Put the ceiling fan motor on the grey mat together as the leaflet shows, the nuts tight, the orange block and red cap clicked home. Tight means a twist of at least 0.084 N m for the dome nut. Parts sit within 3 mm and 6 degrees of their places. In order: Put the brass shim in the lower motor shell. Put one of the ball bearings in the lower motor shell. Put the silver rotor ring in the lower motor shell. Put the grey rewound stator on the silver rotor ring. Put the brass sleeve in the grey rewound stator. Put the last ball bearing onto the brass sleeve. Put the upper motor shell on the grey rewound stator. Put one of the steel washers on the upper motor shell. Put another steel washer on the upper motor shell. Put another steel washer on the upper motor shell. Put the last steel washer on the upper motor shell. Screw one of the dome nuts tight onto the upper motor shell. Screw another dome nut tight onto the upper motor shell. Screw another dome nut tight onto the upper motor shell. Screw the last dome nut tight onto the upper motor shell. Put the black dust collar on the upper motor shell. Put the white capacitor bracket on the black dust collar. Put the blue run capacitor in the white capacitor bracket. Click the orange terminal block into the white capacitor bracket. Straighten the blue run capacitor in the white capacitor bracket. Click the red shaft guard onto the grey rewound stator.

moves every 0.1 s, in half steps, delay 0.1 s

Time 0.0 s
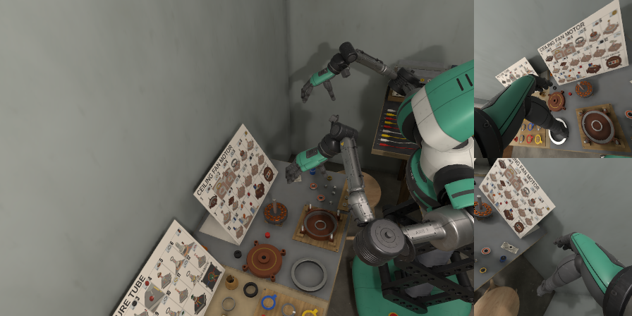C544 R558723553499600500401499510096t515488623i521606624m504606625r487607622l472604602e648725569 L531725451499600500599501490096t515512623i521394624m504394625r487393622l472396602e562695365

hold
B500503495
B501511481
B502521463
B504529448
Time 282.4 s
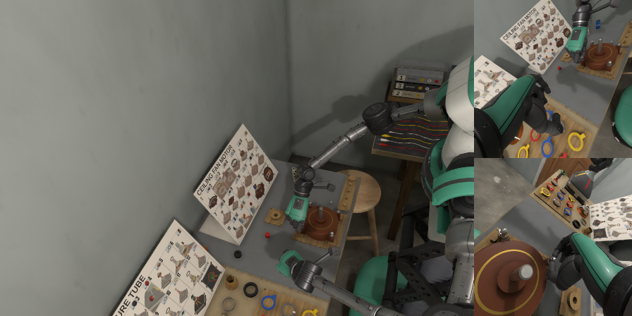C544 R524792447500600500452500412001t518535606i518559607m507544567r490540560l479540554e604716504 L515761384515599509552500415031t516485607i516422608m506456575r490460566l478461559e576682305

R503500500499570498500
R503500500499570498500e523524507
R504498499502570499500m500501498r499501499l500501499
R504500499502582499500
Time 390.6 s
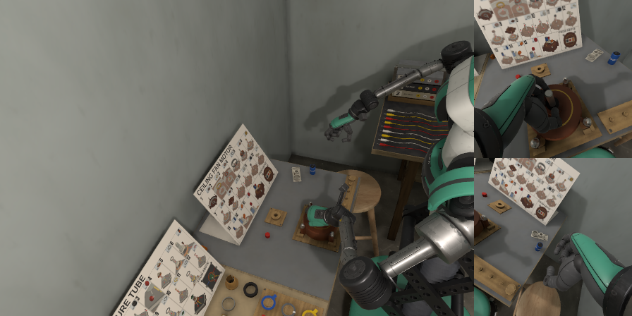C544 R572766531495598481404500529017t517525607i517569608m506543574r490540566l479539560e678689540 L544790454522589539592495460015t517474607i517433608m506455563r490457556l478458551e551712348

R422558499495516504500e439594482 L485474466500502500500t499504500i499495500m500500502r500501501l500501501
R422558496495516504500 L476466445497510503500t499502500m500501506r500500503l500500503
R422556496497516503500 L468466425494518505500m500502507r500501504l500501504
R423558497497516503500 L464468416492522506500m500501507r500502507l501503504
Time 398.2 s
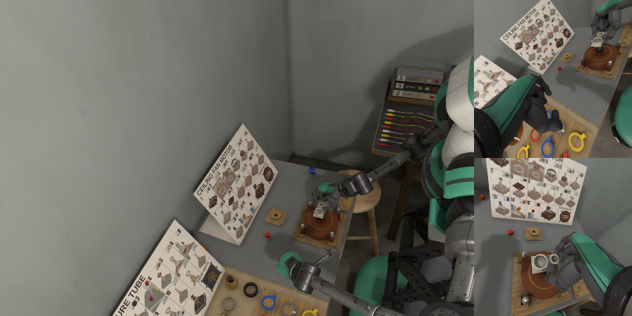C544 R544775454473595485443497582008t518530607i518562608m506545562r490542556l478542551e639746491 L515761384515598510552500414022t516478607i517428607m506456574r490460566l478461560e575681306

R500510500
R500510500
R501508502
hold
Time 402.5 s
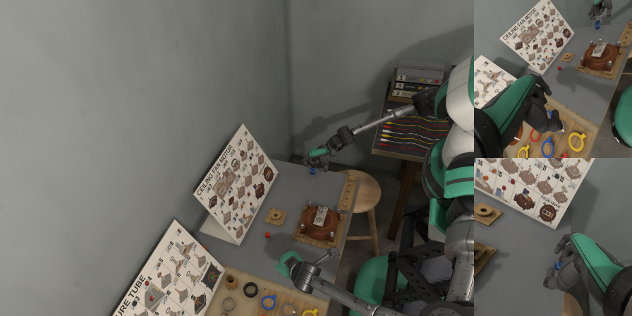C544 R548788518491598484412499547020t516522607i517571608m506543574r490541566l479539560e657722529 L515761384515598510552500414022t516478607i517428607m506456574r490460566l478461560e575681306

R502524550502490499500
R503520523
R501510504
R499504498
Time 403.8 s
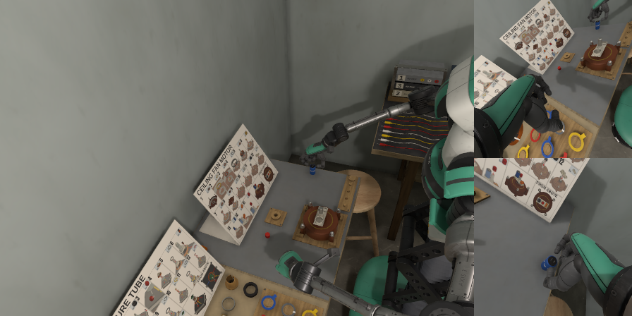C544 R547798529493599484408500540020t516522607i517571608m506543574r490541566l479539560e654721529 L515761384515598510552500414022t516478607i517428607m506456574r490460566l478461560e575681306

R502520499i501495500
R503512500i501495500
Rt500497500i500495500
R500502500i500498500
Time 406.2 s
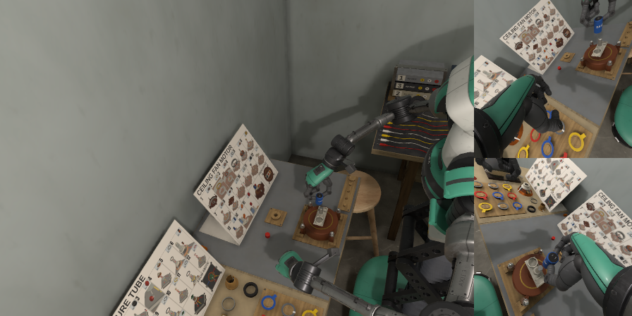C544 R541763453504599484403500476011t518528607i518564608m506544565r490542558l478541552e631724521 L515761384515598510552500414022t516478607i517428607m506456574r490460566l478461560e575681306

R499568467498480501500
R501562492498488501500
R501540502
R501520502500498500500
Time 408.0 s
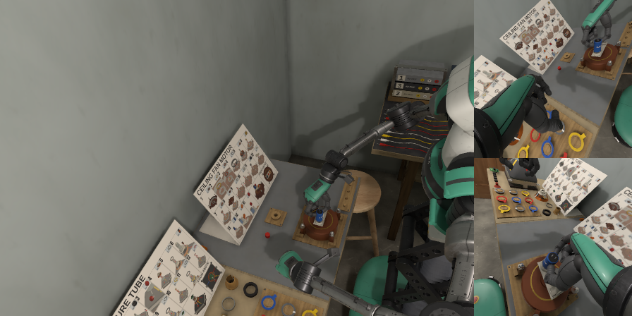C544 R541778449507596472407496464011t518528607i518564608m506544565r490542558l478541552e632729517 L515761384515598510552500414022t516478607i517428607m506456574r490460566l478461560e575681306

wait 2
R500500500500502500500
R500500500500508500500
R500500500502514499500
R502500499502518499500
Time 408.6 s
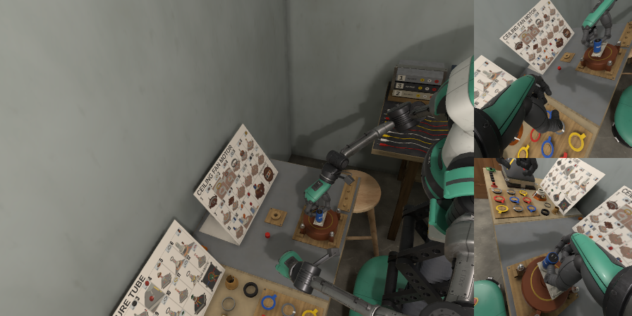C544 R540778449506596472405496469011t518528607i518564608m506544565r490542558l478541552e632729517 L515761384515598510552500414022t516478607i517428607m506456574r490460566l478461560e575681306

R502500499502516499500
R500500500503512500500
R500502500503508500500
R502508499
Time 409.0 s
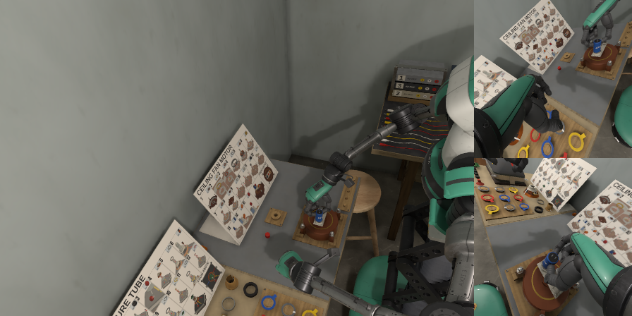C544 R540778449503596473403497478011t518528607i518564608m506544565r490542558l478541552e634731515 L515761384515598510552500414022t516478607i517428607m506456574r490460566l478461560e575681306

R500510500
R501510502
R501510502
R500514500
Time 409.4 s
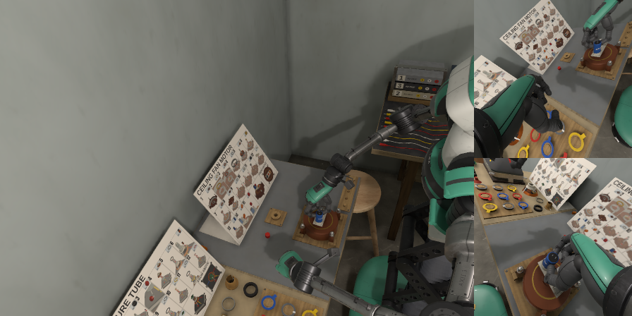C544 R541780449503596473402497478011t518528607i518564608m506544565r490542558l478541552e634732515 L515761384515598510552500414022t516478607i517428607m506456574r490460566l478461560e575681306

R499512498
R502510499
R503508500
R500500500
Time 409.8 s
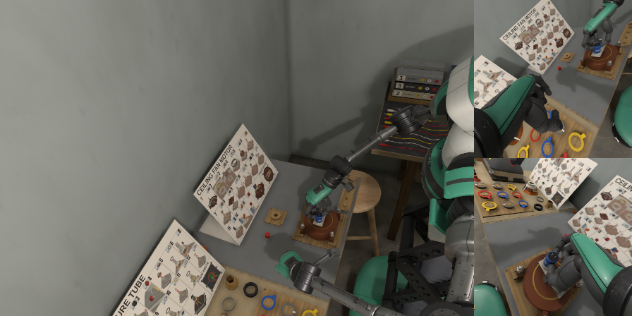C544 R540782448503596473402497478011t518529606i518564608m506544565r490542558l478541552e634732514 L515761384515598510552501414022t516478607i517428607m506456574r490460566l478461560e575681306

hold
R500500500
hold
hold
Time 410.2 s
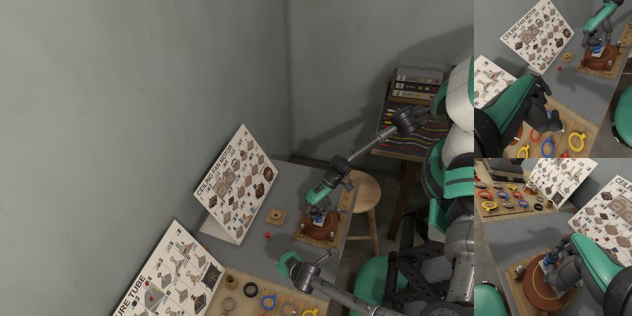C544 R540782449503596473402497478011t518529607i518564608m506544565r490542558l478541552e634732514 L515761384515598510552500414022t516478607i517428607m506456574r490460566l478461560e575681306

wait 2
Lt501501502i500498504
Lt501507510i498490512
Lt503519516i498478516
Lt499528514i499472511
Lt499524506i501483504
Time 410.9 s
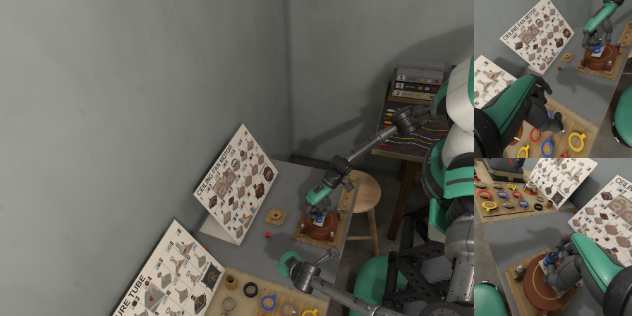C544 R540782449503596473402497478011t518529607i518564608m506544565r490542558l478541552e634732514 L515761384515598510552500414036t518487617i515415621m506456574r490460566l478461560e575681306

Lt497514500i501491499
Lt498506498
hold
Rt499502499i500495498 Lt500498501i500501501
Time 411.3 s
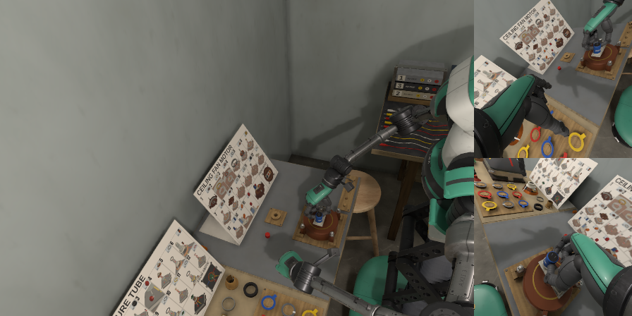C544 R540782449503596473402497478011t518529607i518564608m506544565r490542558l478541552e634732514 L515761384515598510552500414070t515512623i515397625m506456574r490460566l478461560e575681306

Rt499501499i500498499 L490502510498496501500t500491502i500508501
Rt500499500i501500500 L478508520497492505500t500486502i500511501
R501486502i500501500 L467512529493490508500t500488500i500513500
R501468502t500498500i500502500 L464512532492490509500t500492500i500512500
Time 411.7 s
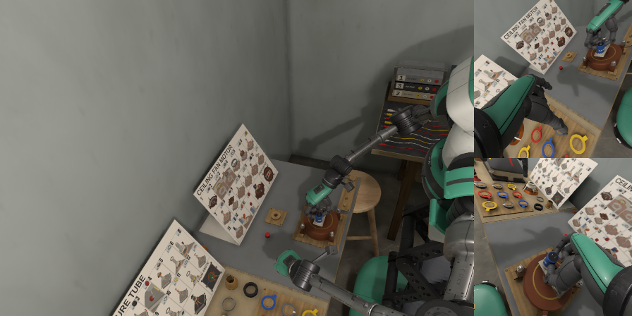C544 R540782449503596473402497478011t518528607i518564608m506544565r490542558l478541552e634732514 L513762386513599509554500416060t515505624i515404625m506456574r490460566l478461560e573681307

R500458510500502500500t500497500i500503500 L462512533493488511500i500512500
R504460525500504500500t500496500i500504500 L464512532493488511500t500497498i500512500
R514468553502506499500t499497500i499504500m500499503r500499502l500499502 L464512532493488511500t500491500i500511500
R521480581503510497500t499499500m500500506r500498504l500499504 L465512533493488511500t500489500i500505500
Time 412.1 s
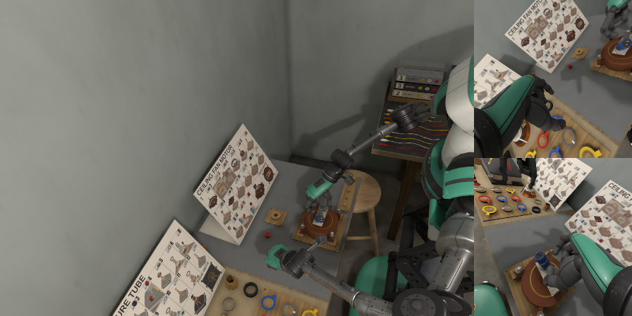C544 R541774452502596473402497480017t518524607i518569608m506544565r490542558l478541552e636729519 L503765393505600504562499421040t515494624i515422625m506456574r490460566l478461560e563681315

R525488595504512499500m500500506r500497504l500499503 L464512534493488508500t500489500i500503500
R526488600503512500500m500500505r500498503 L464512534493488508500t500495500i500501500e464494539
R526488600503512500500m500500503r500500502l501500502 L462512533493488511500i500506499r500500499l501500499
R525490598503514497500m500500502r500500502 L462512533493488511500t500499500i500501500r500500499l501500500
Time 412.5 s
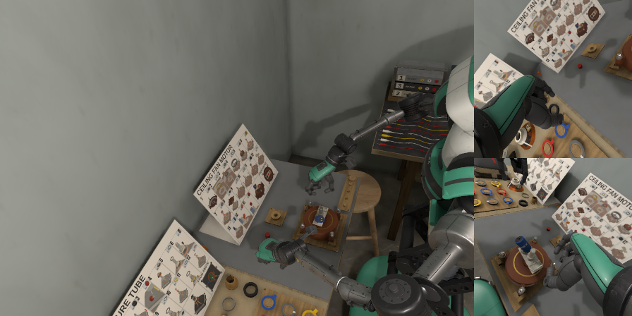C544 R546771470501597475401497488018t517524607i517570608m506544572r490539562l478539556e645724527 L496767399500600499568499426027t515483624i515426625m506456574r490460566l478461560e557681322

R522486598503514497500r500500502e545452533 L462512533492488509500i500501500r499500500
R525488598504512499500m500500501r500500502l500500502 L464512532491488508500t500494499i500504499m500500499r500500499l500500499
R526488600504512499500 L464512534492488509500t500497500i500499500m500501500r500500501l500500501
R526490600503512497500r500501501 L464514534492488509500t500497500i500502500r501500500l500500501
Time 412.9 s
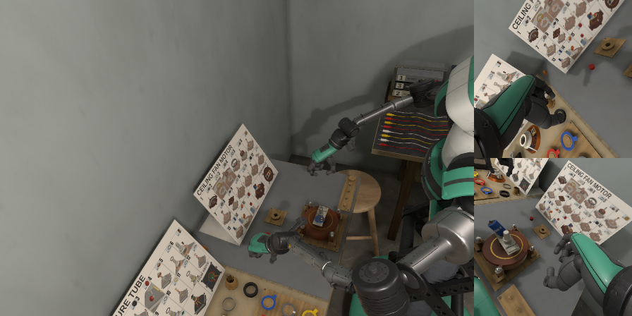C544 R552768494499598478400498499018t517524607i517570608m506544574r490539565l479539558e658712535 L487770407494600492575499433022t515480624i515430625m506456573r490460565l479461559e549683334

R525488598503514497500r500501501 L462512533491488508500i500497501m500500501r500500501l500500501
R525488598504514499500 L462512533491488508500
R524490594504512499500 L464512532491488508500
R522490588504510499500 L464512532492488509500
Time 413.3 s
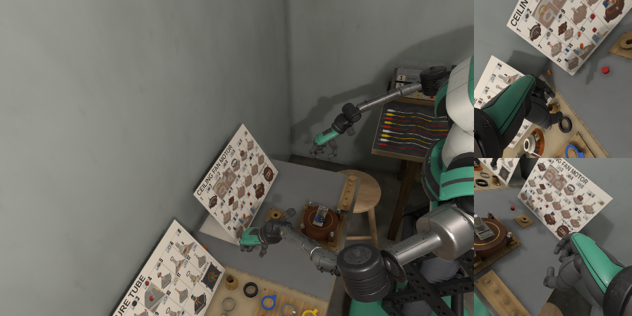C544 R556766513498598480400499508018t517524607i517570608m506544574r490540566l478540559e664705538 L479773413490599486580499440022t515479624i516428626m506457574r490460566l479461560e545685343

R518492570503510497500 L467510529493490508500
R512494547 L472510525494492505500
R506496523502504499500 L483506517495494504500
R502498509
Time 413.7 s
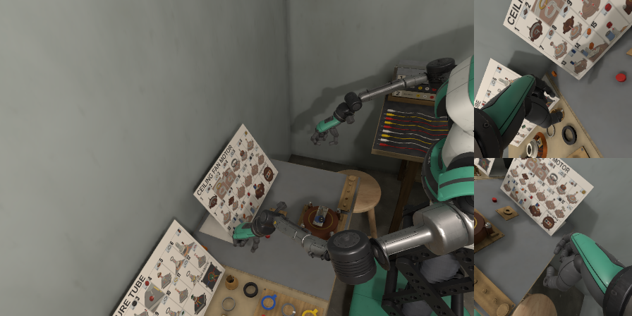C544 R560764528497598482401500514018t517524607i517570608m506544574r490540566l478540559e668699540 L472775419487597480584500446022t515479624i516427626m506456574r490460566l479461560e542689354

L499498498
hold
hold
hold
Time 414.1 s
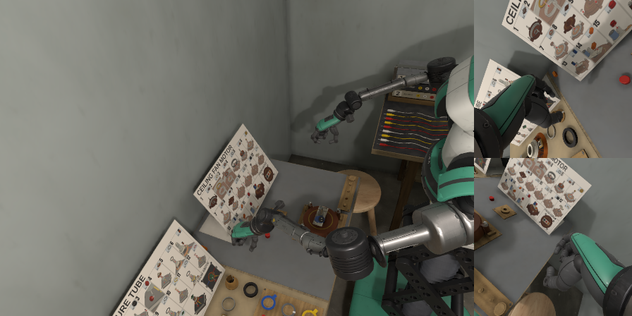C544 R560764529498598483401500515018t517524607i517570608m506544574r490540566l478540559e669699540 L471776419487597479585500447022t515479624i516427626m506456574r490460566l479461560e542689356

hold
hold
R500498500e500500503 L500498500e497496500
Re501502504 Le497500500
Re503506503 Le498506494
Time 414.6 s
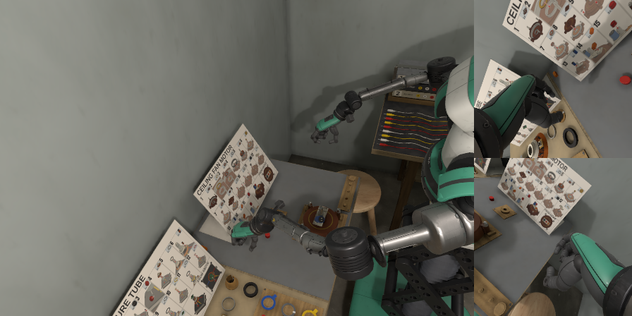C544 R560764529498599483401500515018t517524607i517570608m506544574r490540566l478540559e668699540 L471775419486597479585500447022t515479624i516427626m506456574r490460566l479461560e542689356

Re503506503 Le498506491
R500498500e503510503 L499498498e498510491
Re503512503 Le497512490
Re504514505 Le497512490
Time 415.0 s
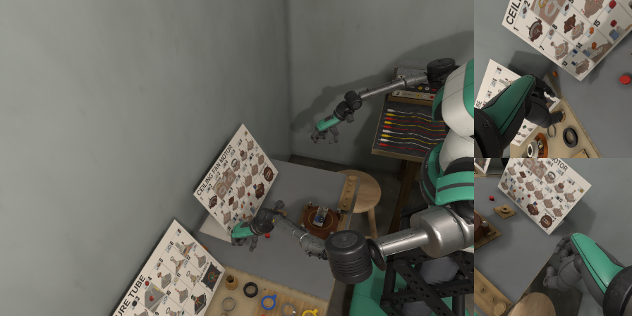C544 R560764529498599483401500515018t517524607i517570608m506544574r490540566l478540559e669701541 L471775419487597479585500447022t515479624i516427626m506456574r490460566l479461560e541690354

Re504516505 Le497516487
R500496500e504516505 Le496518485
Re502518506 Le496518485
Re502520506 Le496520485
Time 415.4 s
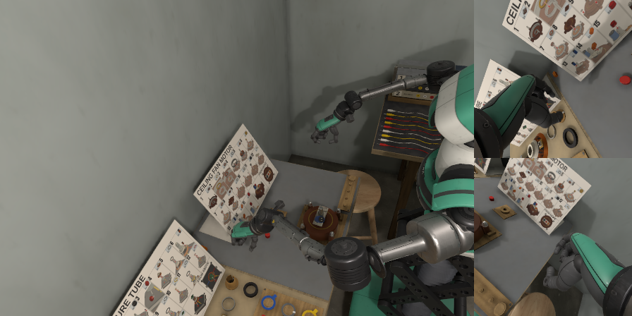C544 R560764529498599483401500515018t517524607i517570608m506544574r490540566l478540559e670705542 L471776419486597479585500447022t515479624i516427626m506456574r490460566l479461560e540695351

R498496501e501520504 L500496500e496522485
Re501520504 Le496524485
Re501522504 Le496526485
Re501522504 L500498500e494528487
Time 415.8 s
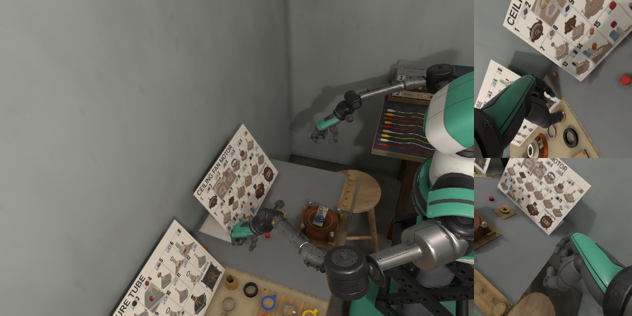C544 R560764529498599483401500515018t517524607i517570608m506544574r490540566l478540559e670708543 L471775419486597479585500447022t515479624i516427626m506456574r490460566l479461560e540699348

Re501522504 Le494528487
Re501524504 L498498501e494530487
Re500524503 Le494532487
R498496501e500524503 Le494532487
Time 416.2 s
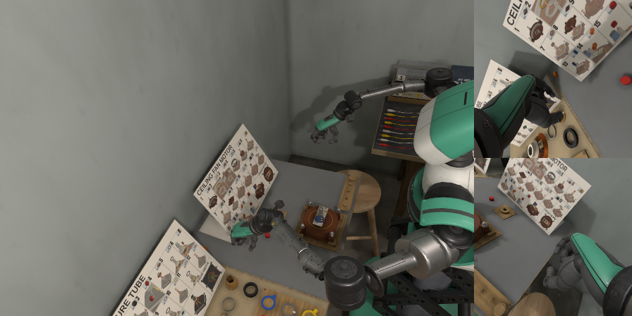C544 R560764529498599483401500515018t517524607i517570608m506544574r490540566l478540559e670713543 L471775420486597479585500447022t515479624i516427626m506456574r490460566l479461560e539705345

Re500524503 Le494534487
Re500524503 Le494534489
Re498524501 Le494532489
Re498524501 Le494532492
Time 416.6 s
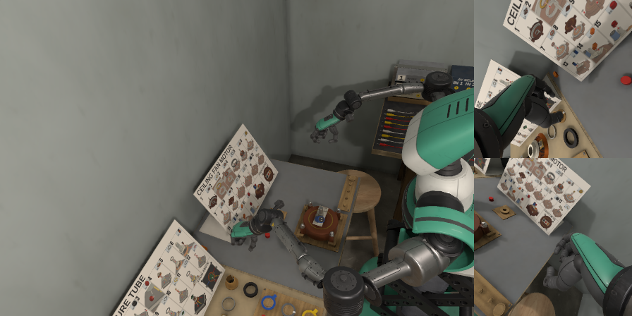C544 R560763529497599483401500515018t517524607i517570608m506544574r490540566l478540559e670718544 L471775420486597479585500447022t515479624i516427626m506456574r490460566l479461560e538712343

R500502500e498524501 Le494534492
Re498524501 Le494534492
R500500500e496526501 Le492534493
Re496530501 L499500498e492538493
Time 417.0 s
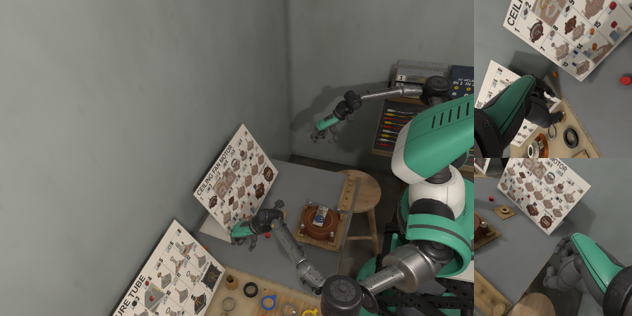C544 R560764529498599483401500515018t517524607i517570608m506544574r490540566l478540559e670723544 L471775419486597479585500447022t515479624i516427626m506456574r490460566l479461560e536719341

R498500501e496532501 Le491538495
Re493534501 Le492538496
Re494530502 L500500500e492534496
Re496526501 Le493528498
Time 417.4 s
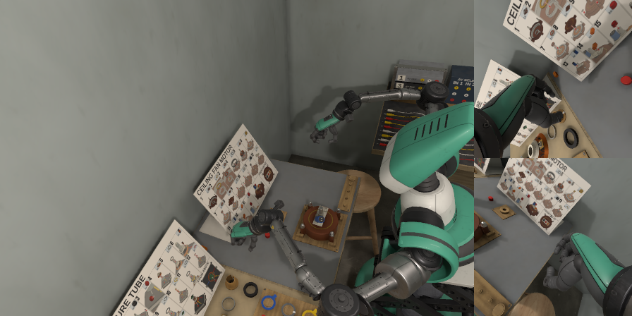C544 R560764529498599483401500515018t517524607i517570608m506544574r490540566l478540559e669731544 L471775419486597479585500447022t515479624i516427626m506456574r490460566l479461560e534730339

Re496520501 L500500500e494522499
Re494522502 Le493522501
R498500501e496516501 L498500501e496514501
Re496514501 Le496514501
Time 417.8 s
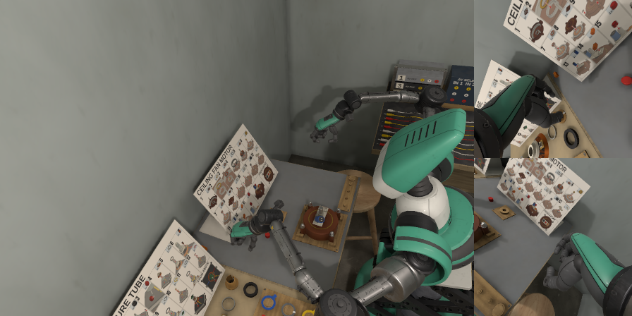C544 R560764529497599483401500515018t517524607i517570608m506544574r490540566l478540559e668735545 L471775419486597479585500447022t515479624i516427626m506456574r490460566l479461560e534733339

L500502500
hold
hold
hold
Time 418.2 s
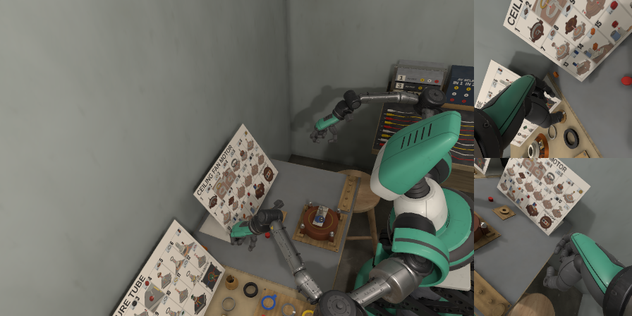C544 R560764529497599483401500515018t517524607i517570608m506544574r490540566l478540559e668736545 L471775419486597479585500447022t515479624i516427626m506456574r490460566l479461560e533735339

hold
hold
hold
L482510507
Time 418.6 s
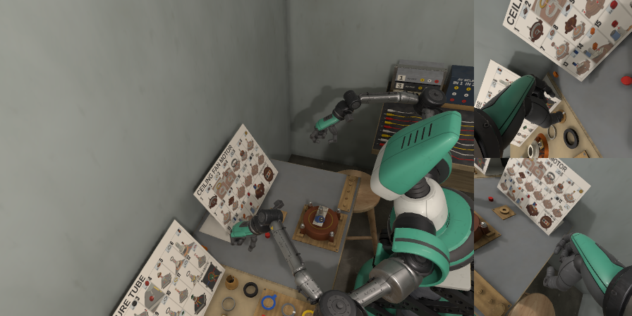C544 R560764529498598483401500515018t517524607i517570608m506544574r490540566l478540559e668736545 L471775419486597479585500447022t515479624i516427626m506456574r490460566l479461560e533735339

L463520514
L446530523502498499500
L437534527
L434536527503500500500
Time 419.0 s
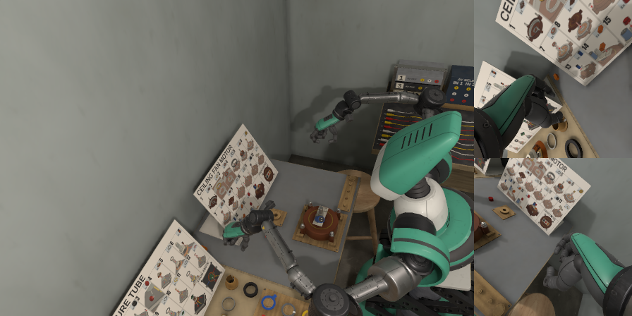C544 R560764529498599483401500515018t517524607i517570608m506544574r490540566l478540559e668736545 L462780423487597479585500447022t515479624i516427626m506456574r490460566l479461560e530736344

L434534527
L434534527503500500500
L436534526
L445530521
